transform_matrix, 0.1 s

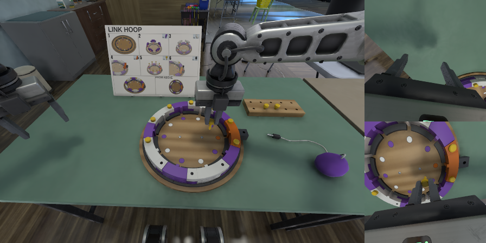R 409 -78 115, 0 0 -100, 3 -100 0, 17. L 361 391 130, 0 0 -100, 69 -72 0, 83. Base. Head 2 47. Camera 120 2 416, 68 2 -73, 3 -100 0
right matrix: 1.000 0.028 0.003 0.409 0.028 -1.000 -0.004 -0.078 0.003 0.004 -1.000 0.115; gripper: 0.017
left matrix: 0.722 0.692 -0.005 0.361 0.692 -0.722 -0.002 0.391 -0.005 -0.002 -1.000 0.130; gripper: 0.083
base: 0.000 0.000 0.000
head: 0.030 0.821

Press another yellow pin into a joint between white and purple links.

right matrix: 1.000 0.029 0.000 0.369 0.029 -1.000 0.001 -0.024 0.000 -0.001 -1.000 0.115; gripper: 0.000
left matrix: 0.722 0.692 -0.004 0.361 0.692 -0.722 -0.003 0.391 -0.005 -0.001 -1.000 0.130
head: 0.028 0.821
